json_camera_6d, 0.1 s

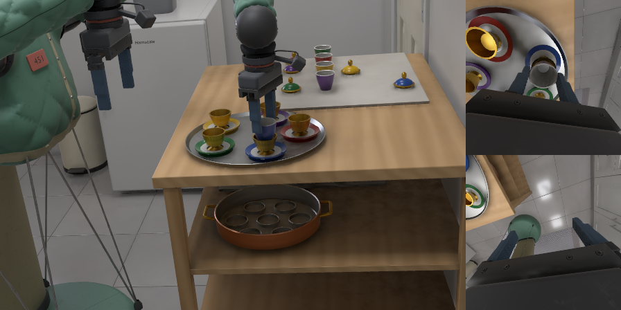R -209 -114 1192, 9 91 40, -20 41 -89, 110. L 67 -71 1433, 9 91 40, -51 39 -77, 53. Base. Camera 594, -9 -91 -40
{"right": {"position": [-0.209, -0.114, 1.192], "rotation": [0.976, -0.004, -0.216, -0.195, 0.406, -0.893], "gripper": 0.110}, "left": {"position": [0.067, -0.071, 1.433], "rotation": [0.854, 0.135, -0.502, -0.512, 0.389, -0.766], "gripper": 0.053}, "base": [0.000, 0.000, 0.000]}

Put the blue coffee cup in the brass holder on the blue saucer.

{"right": {"position": [-0.209, -0.114, 1.192], "rotation": [0.976, -0.005, -0.216, -0.195, 0.406, -0.893], "gripper": 0.110}, "left": {"position": [0.068, -0.060, 1.438], "rotation": [0.854, 0.135, -0.502, -0.512, 0.389, -0.766], "gripper": 0.043}, "base": [0.000, 0.000, 0.000]}
